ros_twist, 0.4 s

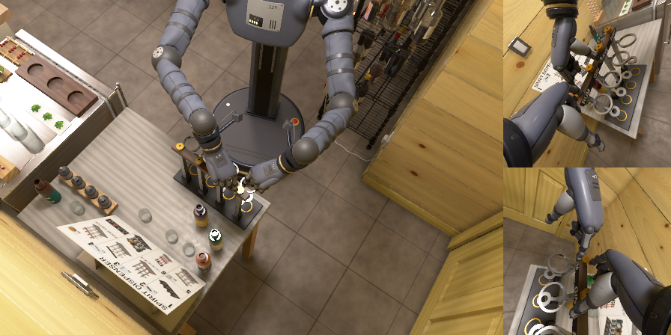R 683 37 287, 0 0 -100, 69 73 0, 70, tips 15 -12 123, 14 101 125, 6 43 74, -10 40 66, -21 39 60. L 662 143 286, 0 0 -100, -48 88 0, 71, tips 15 12 123, 16 -103 125, 6 -44 74, -10 -40 66, -21 -39 60. Base. Camera 1161 193 1463, -41 -7 -91, -26 96 4

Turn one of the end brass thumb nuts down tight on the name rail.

right_twist: {linear: {x: -0.050, y: -0.011, z: 0.000}, angular: {x: 0.00, y: 0.00, z: 0.00}}
right_gripper: {position: 0.073}
right_thumb: {thumb_x: 0.000, thumb_y: 0.000, thumb_z: 0.000}
right_index: {index_x: 0.002, index_y: 0.008, index_z: -0.001}
right_middle: {middle_x: 0.000, middle_y: 0.000, middle_z: 0.000}
right_ring: {ring_x: 0.000, ring_y: 0.000, ring_z: 0.000}
right_little: {little_x: 0.000, little_y: 0.000, little_z: 0.000}
left_twist: {linear: {x: 0.052, y: 0.010, z: -0.001}, angular: {x: 0.00, y: 0.00, z: 0.00}}
left_gripper: {position: 0.072}
left_thumb: {thumb_x: 0.000, thumb_y: 0.000, thumb_z: 0.000}
left_index: {index_x: -0.001, index_y: -0.007, index_z: -0.003}
left_middle: {middle_x: 0.000, middle_y: 0.000, middle_z: 0.000}
left_ring: {ring_x: 0.000, ring_y: 0.000, ring_z: 0.000}
left_little: {little_x: 0.000, little_y: 0.000, little_z: 0.000}
cmd_vel: {linear: {x: 0.000, y: 0.000}, angular: {z: -0.002}}
